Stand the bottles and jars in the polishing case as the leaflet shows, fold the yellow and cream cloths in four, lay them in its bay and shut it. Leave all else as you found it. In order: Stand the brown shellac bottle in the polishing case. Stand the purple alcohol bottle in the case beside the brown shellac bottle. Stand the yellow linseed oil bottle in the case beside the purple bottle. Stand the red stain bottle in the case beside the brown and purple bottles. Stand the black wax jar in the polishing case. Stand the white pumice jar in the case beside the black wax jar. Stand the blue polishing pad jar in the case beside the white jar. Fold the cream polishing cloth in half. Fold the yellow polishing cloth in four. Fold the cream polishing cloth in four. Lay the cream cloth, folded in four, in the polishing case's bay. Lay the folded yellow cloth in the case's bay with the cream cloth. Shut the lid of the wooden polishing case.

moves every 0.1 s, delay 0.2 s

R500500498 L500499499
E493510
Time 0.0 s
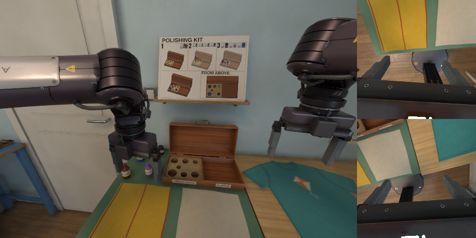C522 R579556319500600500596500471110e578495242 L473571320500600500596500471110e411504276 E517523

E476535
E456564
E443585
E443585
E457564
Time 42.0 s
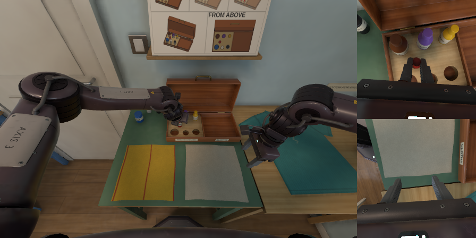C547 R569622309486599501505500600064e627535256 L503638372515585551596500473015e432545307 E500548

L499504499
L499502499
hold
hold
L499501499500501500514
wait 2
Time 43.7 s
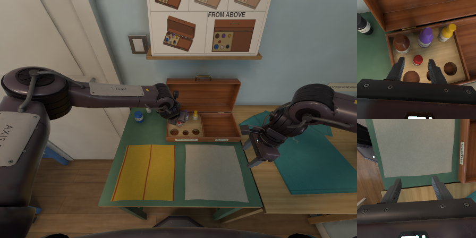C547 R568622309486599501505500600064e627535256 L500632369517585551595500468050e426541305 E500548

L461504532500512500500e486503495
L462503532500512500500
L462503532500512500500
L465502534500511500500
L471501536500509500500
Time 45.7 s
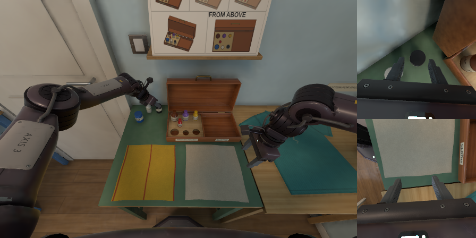C547 R569622309486599501505500600064e628536256 L468640405534585540576500435050e428553306 E500548

L502505501
L500502499
hold
hold
hold
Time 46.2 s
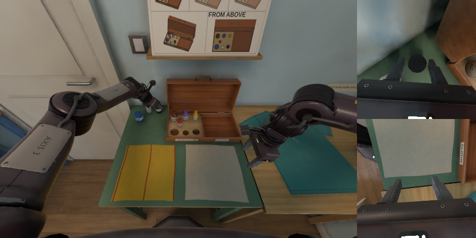C547 R569622309486599501505500600064e628536256 L470645408534585540576500435050e435558306 E500548

hold
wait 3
L499498496
hold
hold
hold
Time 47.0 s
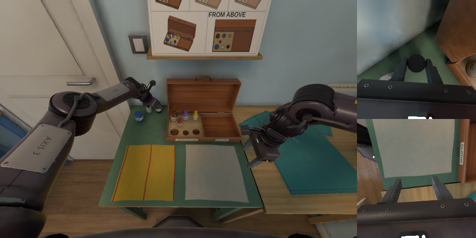C547 R569622309486599501505500600064e628536256 L470645407534585540576500435037e434558306 E500548

hold
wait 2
L499487497
L500475495
L502463488501499500500
L506458480
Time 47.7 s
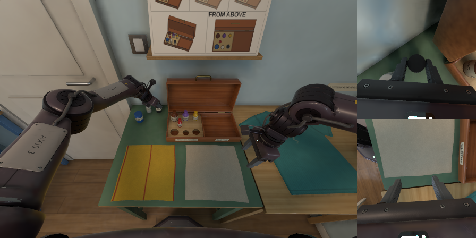C547 R569622309486599501505500600064e628536256 L470641407534585540576500435037e433556306 E500548

L509454477500499500500
L513457474499498500500
L521465471499497500500e488476492
L528475468500496500500e494480494
L534486467500495500500
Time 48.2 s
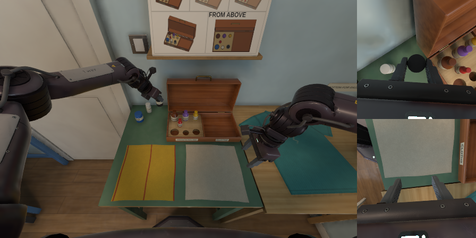C547 R569622309486599501505500600064e628536256 L475619396533585542578501438037e419540302 E500548

L537495466500495499500
L539499466500495499500
L539500466500495500500e517497506
L539499466499495500500e522496507
L538499466499495500500e524498507
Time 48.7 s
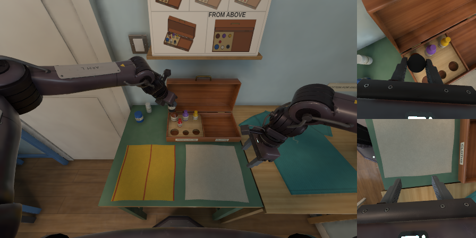C547 R569622309486599501505500600064e628536256 L495614378529584545584500446037e418534301 E500548

L538499467500494500500e527499507
L538501468500494500500e530501507
L536511475500495500500e534507508
L532524484500496500500e536515508
L523535495500497499500e530522507
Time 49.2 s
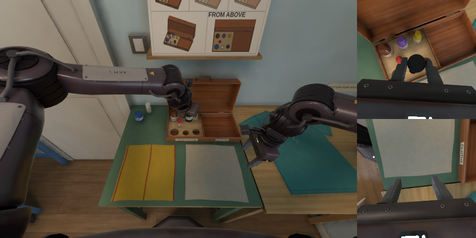C547 R568622309486599501505500600064e627536256 L517615361524585547589500455037e431532305 E500548

L513539503501498499500e522524505
L504532504
L500523501500500500500
L499511499
L499503499
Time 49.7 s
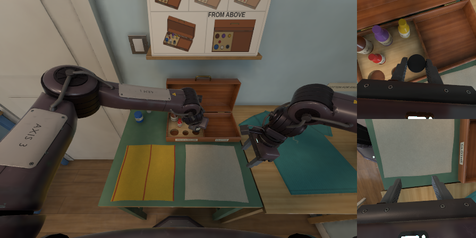C547 R568622309486599500505500600064e627535256 L526633360522585549591500459037e444542307 E500548

hold
L499499499
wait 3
L499498500
hold
hold
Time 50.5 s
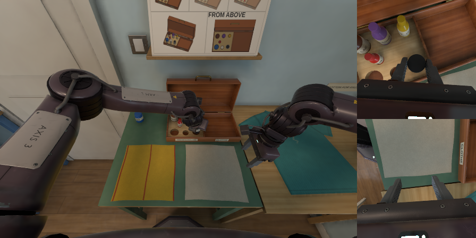C547 R568622309486599501505500600064e627535256 L526635360522585548591500459037e445544308 E500548

hold
L498501499
L498503499
L498504498
L499504498
L499504498
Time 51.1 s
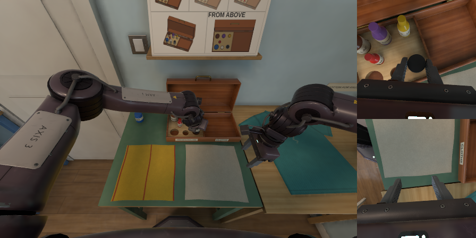C547 R568622309486599501505500600064e627535256 L526636361522585548591500459037e445545308 E500548

L499504499
L499504499
L499505498
L499505498
L499504499
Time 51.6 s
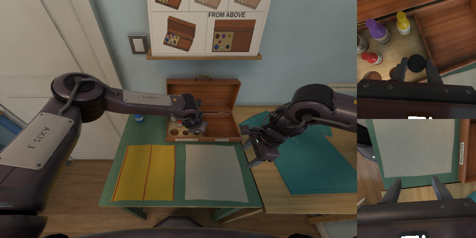C547 R568622309486599501505500600064e627535256 L526639360522585549591500459037e445547308 E500548

L499504499
L499504499
L499503499
L499501499
hold
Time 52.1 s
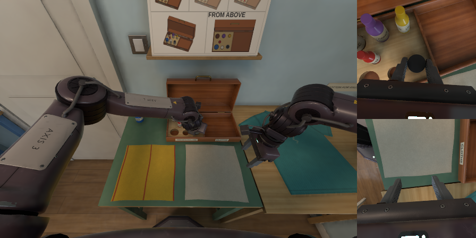C547 R568622309486599501505500600064e627535256 L526642360522585548591500459037e446549308 E500548

L499500498
hold
L499500498500500500511
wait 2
L499500499
hold
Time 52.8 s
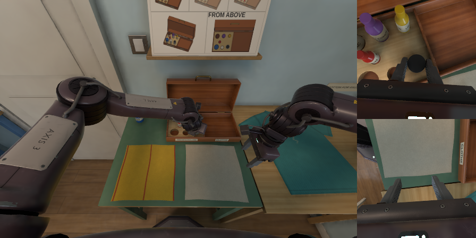C547 R568622309486599501505500600064e627535256 L526642360522585549591501459040e446549308 E500548

hold
L499495498
L499485496e501489500
L496474498500499500507
L487465503500498500500
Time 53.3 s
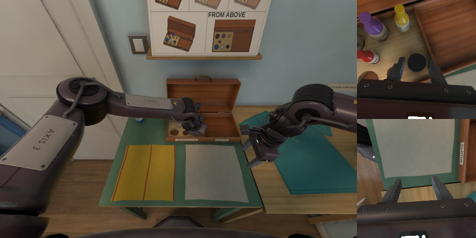C547 R568622309486599501505500600064e627535256 L526642360522585548591500459048e446549308 E500548

L476466510500497500500
L465478518500497500500
L457490523500496500500e474493496
L454496525500495500500e476496496
L455498525500495500500e476499495
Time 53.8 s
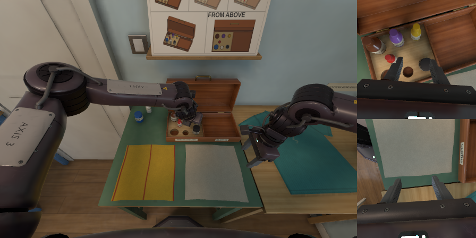C547 R568622309486599501505500600064e627535257 L516627364520585549593500462055e437540307 E500548

L454499525500495500500e478501495
L453499525500495500500e480502495
L454499525500495500500e483502495
L454499525501495500500e485501495
L454499525501495500500
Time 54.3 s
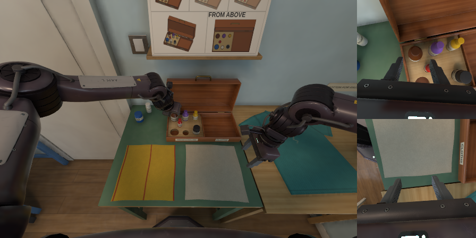C547 R569622309486599501505500600064e627536256 L492626379515585551596500471055e423539304 E500548

L454499525500495500500
L454500525500495500500
L456502524500495500500e496505498
L459509521500496500500e499509500
L467514518500497500500e503513502
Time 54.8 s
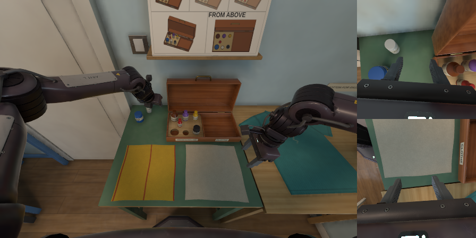C547 R569622309486599501505500600064e628536256 L467626393510585552598500480055e416541301 E500548

L478517513500497500500e509514505
L489513508
L496506503
L499501500501500500500
L500499498
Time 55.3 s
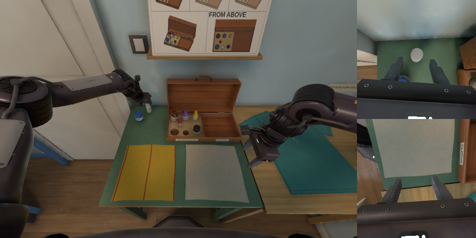C547 R569622309486599501505500600064e628536256 L452634402507585552599500486055e417545302 E500548

hold
L500501500
L500506503
L501511505
L501513507
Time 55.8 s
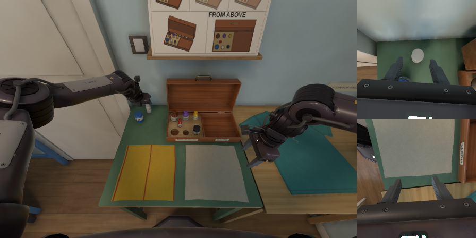C547 R569622309486599501505500600064e628536256 L451634403507585553599500486055e417546302 E500548

L502513506
L501511505
L501508504500500500467
L500505502
hold
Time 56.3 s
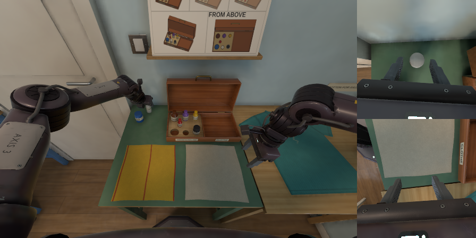C547 R569622309486599501505500600064e628536256 L452641407508585553599500486055e423552304 E500548

hold
hold
hold
hold
hold
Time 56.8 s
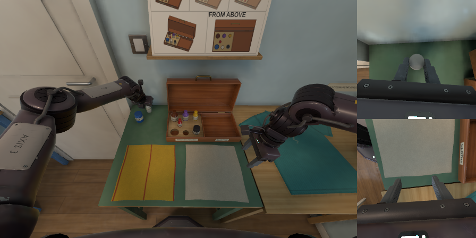C547 R569622309486599501505500600064e628536256 L453643408507585552599500486030e425554305 E500548

L499500499500500500490
hold
L499500498
hold
L499495497
L500484495
L503472489
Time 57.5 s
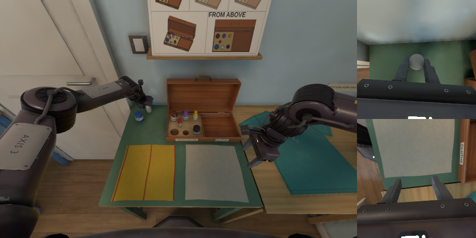C547 R569622309486599501505500600064e628536256 L453643408507585553599500486030e425554305 E500548

L510466476e481474493
L518467466500501500500e480474491
L527476461500502500500e486479492
L535486461500503499500
L539495463500503500500
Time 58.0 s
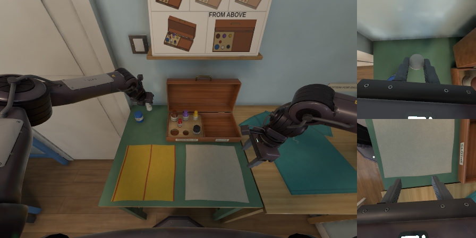C547 R569622309486599501505500600064e628536256 L457630399508585553599500485030e416543301 E500548

L541499464500503500500
L543500464500503500500e512498505
L542499463500503500500e517496507
L543498463500503500500e517497506
L542499464500503499500e519500507
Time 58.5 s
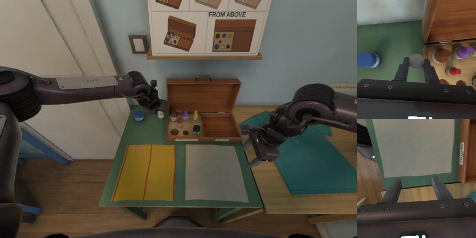C547 R569622309486599500505500600064e628535256 L479626378510585552598500480030e415538301 E500548

L542500464499503499500e524500508
L541501469499503500500
L540505483500503500500
L533511494
L517516500500501500500
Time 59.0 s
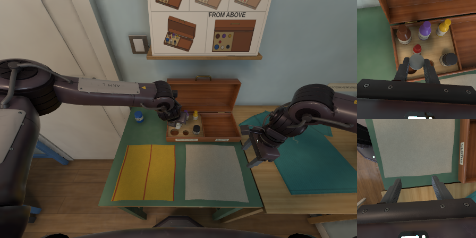C547 R569622309486599501505500600064e628535256 L502626360514585551597500474030e427538305 E500548

L504516500e509508502
L498509500
hold
L499499498
hold
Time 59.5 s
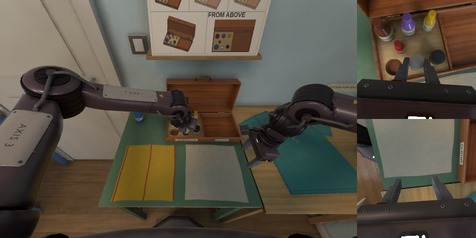C547 R568622309486599501505500600064e627535256 L512634359515585551596500472030e435542307 E500548

hold
hold
L498501499
L498503498
L498504497
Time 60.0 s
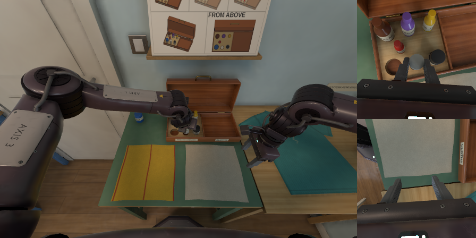C547 R568622309486599501505500600064e627535256 L512634359515585551596500472030e435542307 E500548

L499504498
L499504499
L499504499
L499505499
L500505499
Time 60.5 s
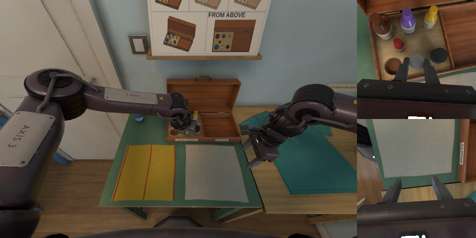C547 R568622309486599501505500600064e627535256 L511636359514585551596500472030e436544307 E500548

L499504498
L499504499
L499504499
L499504499
L499503499
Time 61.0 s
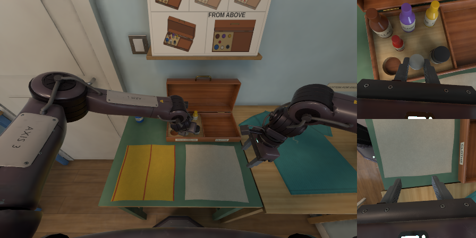C547 R568622309486599501505500600064e627535256 L511639358515585551596500472030e436546307 E500548

hold
hold
L499501499500500500514
hold
hold
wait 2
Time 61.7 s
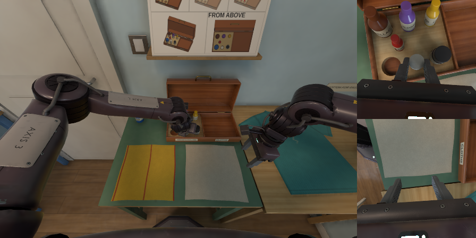C547 R568622309486599501505500600064e627535257 L511641359514585551596500473030e436547308 E500548

hold
L499497498
L499489497
L497480496500500500525e497489499
L487475500500499500500e489484497
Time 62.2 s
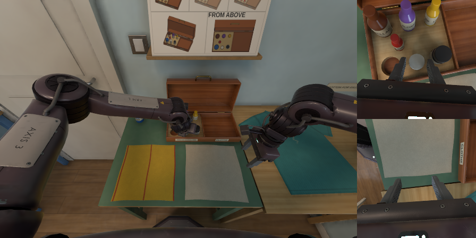C547 R568622309486599501505500600064e627535256 L511641358514585551596500472044e436547307 E500548

L474476505500497499500e478486495
L462484511500496500500e472491493
L454494514500495500500e471495492
L452499516500495500500e471498491
L452500516500495500500e472500490
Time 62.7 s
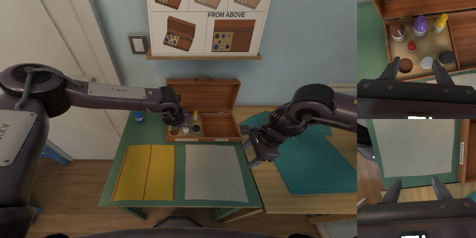C547 R568622309486599501505500600064e627535257 L501630361513585552597500476069e427540305 E500548

L452499515500494500500e474499489
L452499515500494500500e476500489
L452499516500495500500e477500488
L451500516500495500500e480501489
L451499516501494500500e481503489
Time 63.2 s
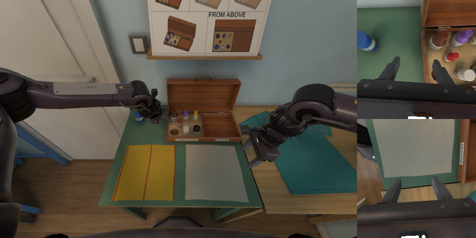C547 R569622309486599501505500600064e628536256 L475630370507585552599500486069e411539299 E500548

L452500515501494500500e484502490
L455503514500495500500
L460507513500496500500
L471511511500497500500
L483511508500498500500
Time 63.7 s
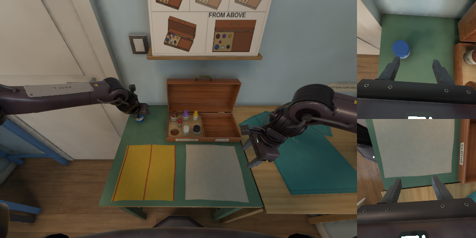C547 R569622309486599501505500600064e628536256 L450631379502585553600500496069e401539292 E500548

L493507504
hold
hold
hold
hold
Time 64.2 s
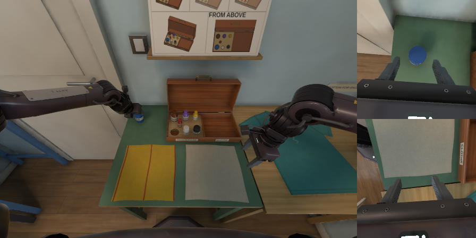C547 R569622309486599501505500600064e628536256 L441635383501585553600500499069e399543292 E500548

L500500499
L501500499
hold
hold
hold
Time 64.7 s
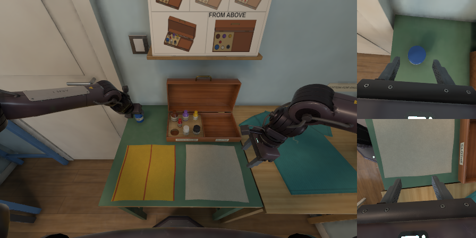C547 R569622309486599501505500600064e628536256 L441635383501585553600500499069e400543292 E500548

L499505502
L500510506
L500513507
L500513508
L500513506
L500510505501500500467e510505507
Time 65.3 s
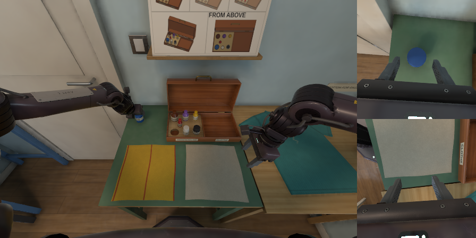C547 R569622309486599501505500600064e628536256 L441639385501585553600500499069e402545294 E500548

L500505503
L500501501
hold
L499500499
hold
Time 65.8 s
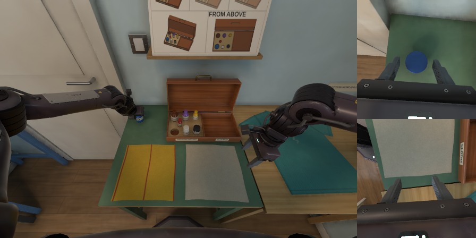C547 R569621309486599501505500600064e628535256 L441644388500585553600500499063e405547296 E500548

hold
hold
hold
L500490498
L503479496499500501500
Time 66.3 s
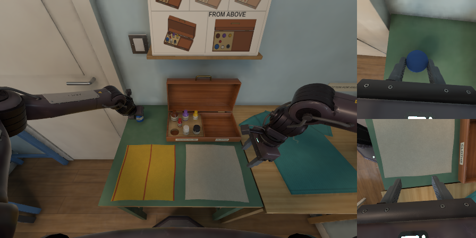C547 R569621309486599501505500600064e628535256 L441644388501584554600499500044e405547296 E500548

L514469493500502500500
L525469486500504500500
L535477480500505500500e506487503
L542489477500506500500e511490506
L545496477500507500500
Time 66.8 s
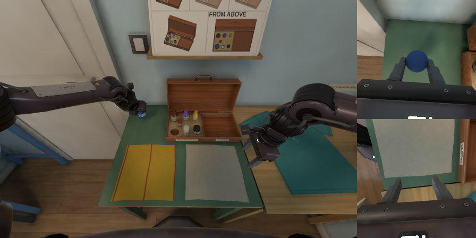C547 R569621309486599501505500600064e628536256 L449631384502585553600500496044e403542294 E500548

L545497477500507500500
L545496476500506500500
L545497476500506500500e520497510
L545497476500507499500e521497510
L544497476500507499500e520499509
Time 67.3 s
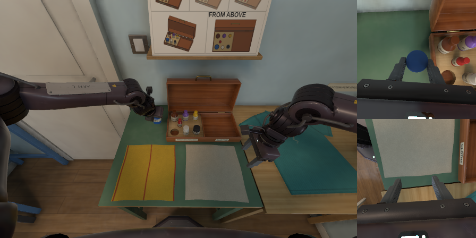C547 R569622309486599500505500600064e628535256 L474630371508585552599500483044e409539298 E500548

L540500478500506500500e521502509
L533505482500505500500e521505509
L520511489e514508506
L506515495e508509504
L499510498
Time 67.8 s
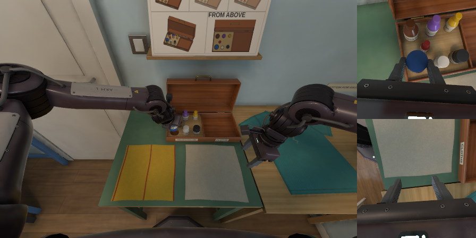C547 R569622309486599501505500600064e627536256 L496631360514585551596500473044e420539303 E500548

L498503499
hold
hold
hold
L499501498
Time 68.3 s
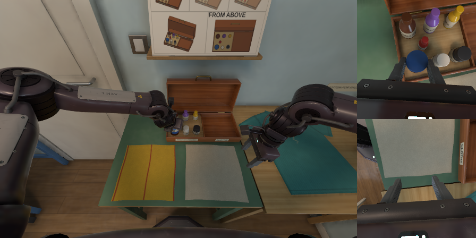C547 R569622309486599501505500600064e628535256 L496635360515585551596500473044e422541304 E500548

L499503497
L498504496
L499504496
L499504498
L499504499
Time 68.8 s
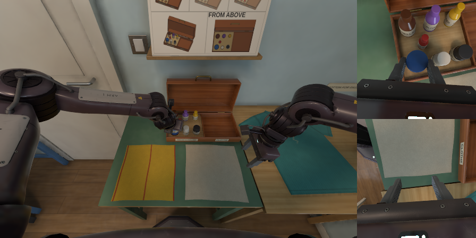C547 R569622309486599501505500600064e628536256 L496637359514585551596500473044e422542304 E500548

L499504499
L499504498
L499504499
L499505499
L499505499
